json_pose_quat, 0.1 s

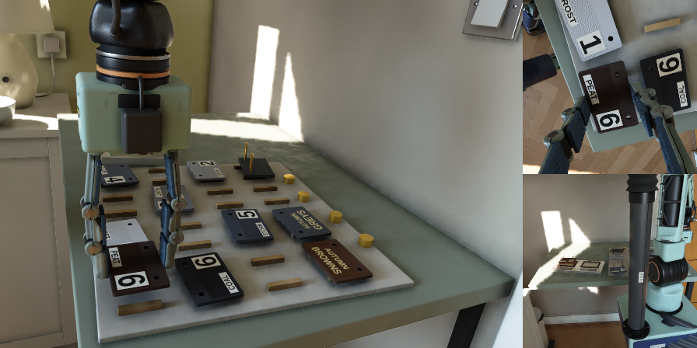R 302 -193 60, 0 0 -100, 99 -11 0, 55. Base. Camera 195 -588 319, 50 78 -37, 86 -50 11
{"arm": {"position": [0.302, -0.193, 0.060], "rotation": [0.001, 0.744, 0.668, 0.002], "gripper": 0.055}, "base": [0.000, 0.000, 0.000]}

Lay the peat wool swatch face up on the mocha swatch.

{"arm": {"position": [0.313, -0.155, 0.085], "rotation": [0.000, 0.745, 0.667, 0.000], "gripper": 0.049}}
